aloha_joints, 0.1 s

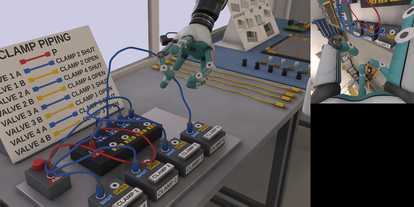R joints -3 26 123 59 60 103, 449 207 226, -16 74 -66, -84 -45 -30, 39, tips 0 -28 133, 118 -42 123, 16 22 133, -16 22 132, -113 -37 129. Torso joints 802. Base. Camera -2 843 558, 57 -69 -45, -77 -64 -1
[-0.050, 0.449, 2.155, 1.035, 1.044, 1.789, 0.25, 0.000, -0.028, 0.133, 0.118, -0.042, 0.123, 0.016, 0.022, 0.133, -0.016, 0.022, 0.132, -0.113, -0.037, 0.129, 0.802, 0.000, 0.000, 0.000]

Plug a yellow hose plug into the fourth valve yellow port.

[-0.128, 0.400, 2.018, 0.725, 1.150, 2.072, 0.25, 0.000, -0.028, 0.133, 0.115, -0.038, 0.127, 0.017, 0.023, 0.133, -0.016, 0.022, 0.132, -0.113, -0.037, 0.129, 0.801, 0.000, 0.000, 0.000]
